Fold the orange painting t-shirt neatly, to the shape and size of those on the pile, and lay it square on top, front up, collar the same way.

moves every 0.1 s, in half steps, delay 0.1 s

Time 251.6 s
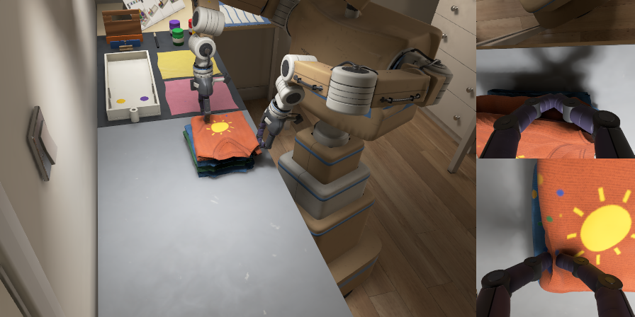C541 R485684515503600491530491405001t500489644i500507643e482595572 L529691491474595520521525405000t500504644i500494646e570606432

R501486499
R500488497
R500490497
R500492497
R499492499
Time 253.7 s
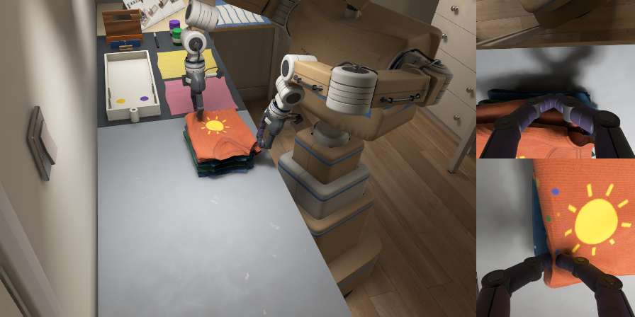C541 R479679512503600492532491406001t500489644i500507643e483593570 L529691491474595520521525405000t500504644i500494646e570606432

L497496500
L497496500
L496496498
L497496497500498500500
L499496499
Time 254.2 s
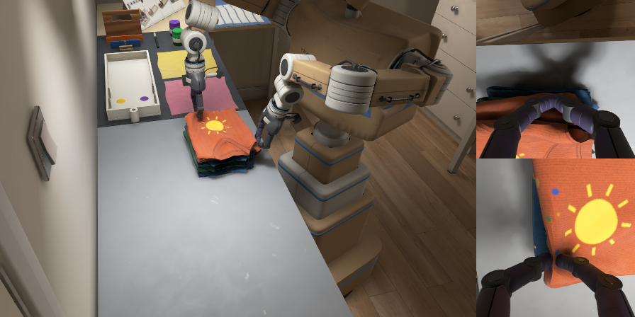C541 R479679512503600492532491406001t500489644i500507643e483593570 L528690491473595519521525405000t500504644i500494646e570606433

L499494499500498500500
L496494498501498501500
hold
L499496499500498500500
L499496499
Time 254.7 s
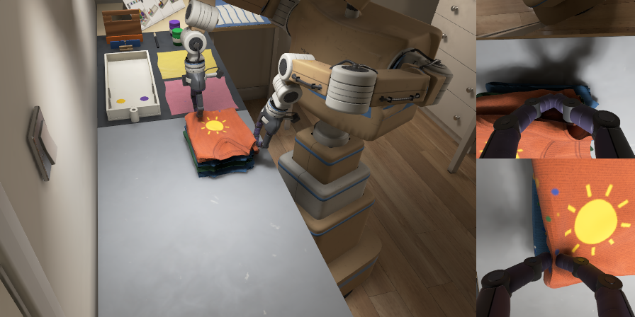C541 R479679512503600492532491406001t500489644i500507643e483593570 L527690490473594519523525406000t500504644i500494646e570606432

hold
hold
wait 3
R503502500
R504508502500502500500
R504512502
